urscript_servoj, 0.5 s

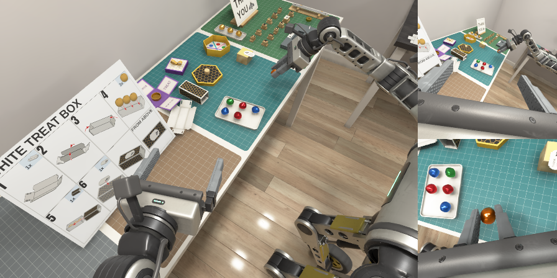R joints 56 52 -33 98 -108 84 -2, 550 -268 101, 50 32 -81, 54 -84 0, 26. L joints 51 73 -10 100 -47 72 -28, 430 281 326, 42 -87 -25, -88 -45 10, 110. Torso joints 332. Base. Camera 247 417 721, 38 -41 -83, -75 -66 -2
servoj([0.9805, 0.9011, -0.5812, 1.7095, -1.8790, 1.4606, -0.0269]) # right
rq_move(196) # right
servoj([0.8979, 1.2665, -0.1822, 1.7382, -0.8248, 1.2582, -0.4935]) # left
rq_move(0) # left
set_torso([0.332])
set_base([0.000, 0.000, 0.0000])

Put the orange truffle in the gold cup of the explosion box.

servoj([1.0058, 0.8961, -0.5801, 1.7040, -1.8710, 1.4832, -0.0231]) # right
rq_move(200) # right
servoj([0.8990, 1.2655, -0.1834, 1.7370, -0.8257, 1.2590, -0.4935]) # left
set_base([0.001, 0.000, 0.0010])
